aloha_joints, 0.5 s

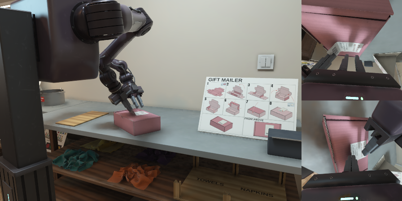R joints 99 -20 -124 87 -73 -16 127, 453 75 110, 51 -17 -84, 80 -26 53, 0. L joints 80 34 -105 71 -48 43 28, 520 67 117, -23 -71 -67, 95 -31 0, 20. Torso joints 845. Base. Camera -367 -762 378, 75 63 -19, 64 -77 -2
[1.403, 0.596, -1.838, 1.242, -0.829, 0.758, 0.485, 0.18, 1.735, -0.349, -2.156, 1.518, -1.268, -0.278, 2.216, 0.00, 0.845, 0.000, 0.000, 0.000]

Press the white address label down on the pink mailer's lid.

[1.339, 0.546, -1.848, 1.177, -0.785, 0.744, 0.466, 0.18, 1.711, -0.348, -2.155, 1.501, -1.275, -0.293, 2.204, 0.20, 0.846, 0.000, 0.000, 0.000]
